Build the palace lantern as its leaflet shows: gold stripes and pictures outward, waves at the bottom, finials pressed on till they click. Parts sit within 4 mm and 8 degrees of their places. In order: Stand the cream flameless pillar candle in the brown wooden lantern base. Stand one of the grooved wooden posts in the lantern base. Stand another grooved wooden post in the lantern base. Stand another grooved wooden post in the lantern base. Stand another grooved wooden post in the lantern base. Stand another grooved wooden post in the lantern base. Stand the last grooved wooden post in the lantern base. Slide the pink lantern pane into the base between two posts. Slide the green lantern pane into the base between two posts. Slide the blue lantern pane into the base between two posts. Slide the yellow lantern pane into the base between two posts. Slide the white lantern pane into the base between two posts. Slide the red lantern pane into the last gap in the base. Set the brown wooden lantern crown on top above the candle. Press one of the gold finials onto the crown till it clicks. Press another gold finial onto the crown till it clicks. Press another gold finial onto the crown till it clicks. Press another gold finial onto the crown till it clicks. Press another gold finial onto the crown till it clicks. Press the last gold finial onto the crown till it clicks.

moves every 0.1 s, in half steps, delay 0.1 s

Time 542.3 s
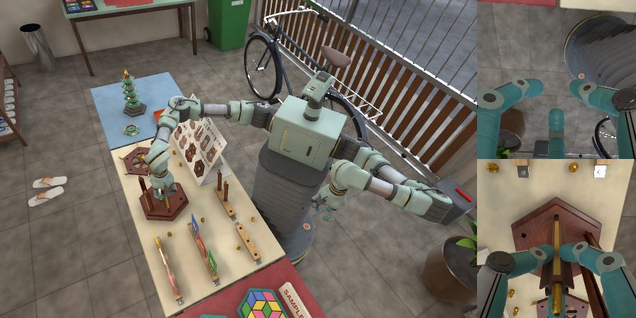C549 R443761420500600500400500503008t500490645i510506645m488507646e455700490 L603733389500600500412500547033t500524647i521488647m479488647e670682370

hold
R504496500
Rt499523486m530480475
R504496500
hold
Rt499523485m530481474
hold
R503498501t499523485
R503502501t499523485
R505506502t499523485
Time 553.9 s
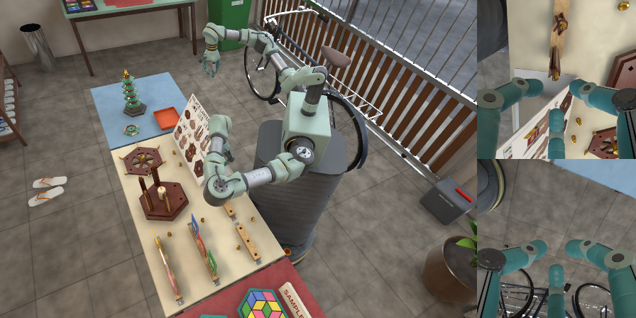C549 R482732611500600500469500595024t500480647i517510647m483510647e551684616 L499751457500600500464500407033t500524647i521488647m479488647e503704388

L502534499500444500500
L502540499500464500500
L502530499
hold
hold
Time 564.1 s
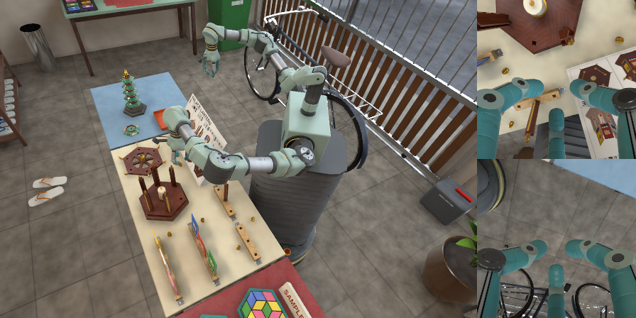C549 R482732611500600500469500595024t500480647i517510647m483510647e552684616 L460738452499600500436499577032t500525647i521488647m479488646e504683395

L626504472501482497500
L624516473499482498500i501500500
L622526474499482498500
L619538475499482498500
L612550475501480497500
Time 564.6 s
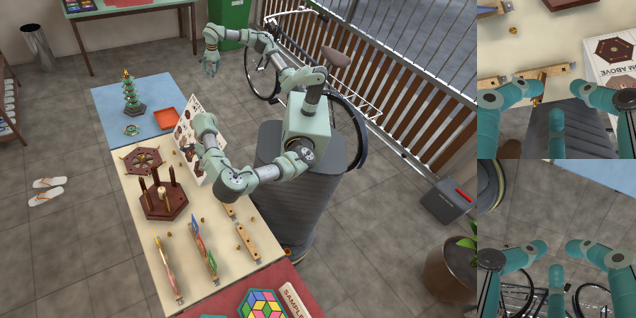C549 R482732611500600500469500595024t500480647i517510647m483510647e551684616 L485739447499600500427499568032t500525647i521488647m479488646e513685380

L592560478501480497500
L569566485501482497500
L541564491499486498500
L524560495499488498500
L510540498
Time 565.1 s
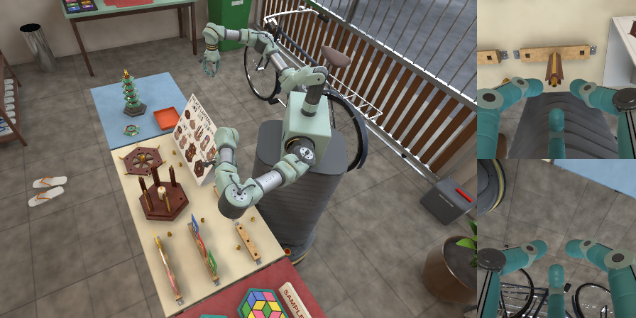C549 R482732611500600500469500595024t500480647i517510647m483510647e551684616 L507753442500600500417499556033t500525647i522488647m479488646e516695372

hold
hold
hold
L502512499
L500530500
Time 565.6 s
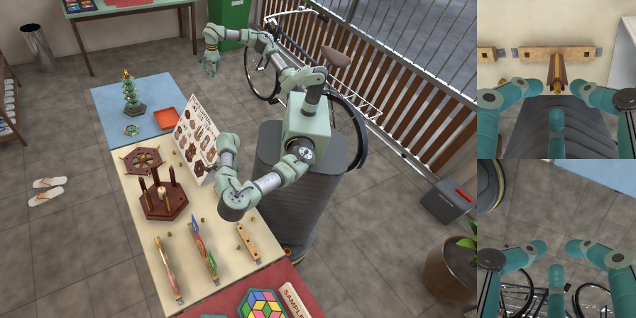C549 R482732611500600500469500595024t500480647i517510647m483510647e551684616 L508759442500600500416500554033t500525647i522488647m479488646e516698372

L502556499
L502572499t500496500i496502500m503502500
L502572499t500495500m504502500
L502560499t500495500i495502500
L502536499t500495500i495503500m504502500
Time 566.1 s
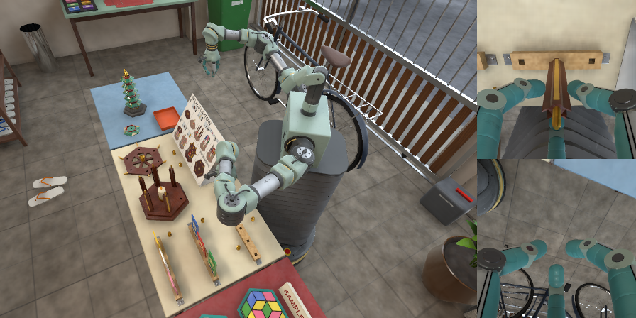C549 R482732611500600500469500595024t500480647i517510647m483510647e551684616 L508772442500600500416500554026t500521647i519489647m482490646e514705372

Lt500495500i495503500m504502500
Lt500495500i495503500m504502500
Lt500495500i495503500m504502500
Lt500495500i495503500m504502500
Lt500495500i495503500m500501500
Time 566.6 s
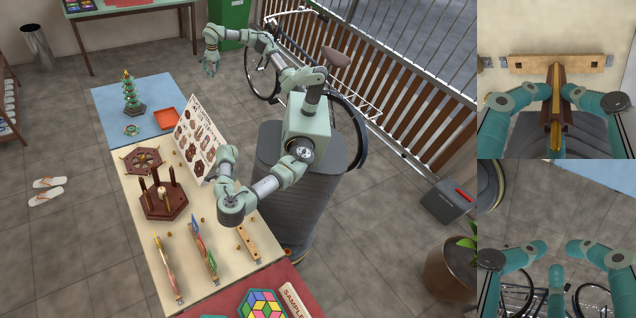C549 R482732611500600500469500595024t500480647i517510647m483510647e551684616 L508776442500600500416500554014t500514647i512493647m486492647e514708372

Lt500491495i488507492m512507493
Lt500482488i477513482m524514483
Lt500476483i470518473m532519474
Li471516475m531518475
Li471516476
Lm530517476
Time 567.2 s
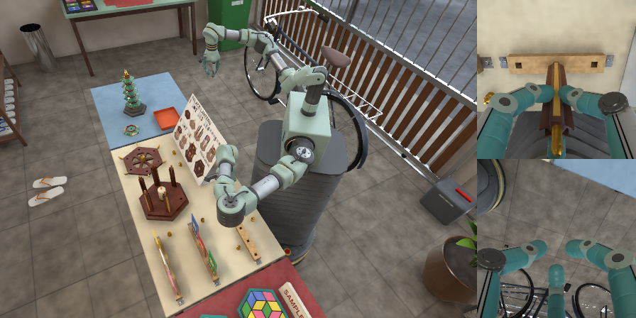C549 R482732611500600500469500595024t500480647i517510647m483510647e551684616 L508776442500600500416500554008t500511645i509495646m488493646e514708372

hold
L502492499
L502466499
L502436499500494500500
L497418499501472502500
L493418498500448500500
L482424496500430500500
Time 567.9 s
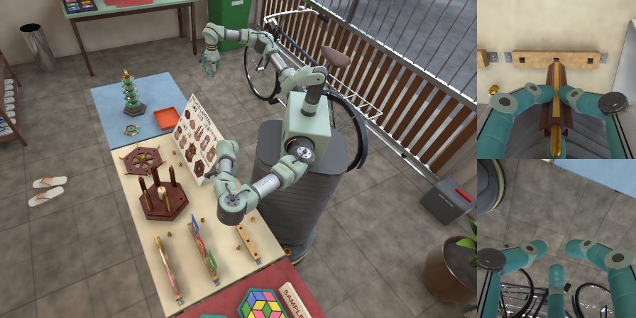C549 R482732611500600500469500595024t500480647i517510647m483510647e551684616 L508769442500600500414500552008t500511645i509495646m488493646e515704372

L471430496500422500500
L457438495500420500500
L449446494500422500500e496478508
L442454494502422499500e495480510
L440460493500422500500t500478486i471515476m530518475
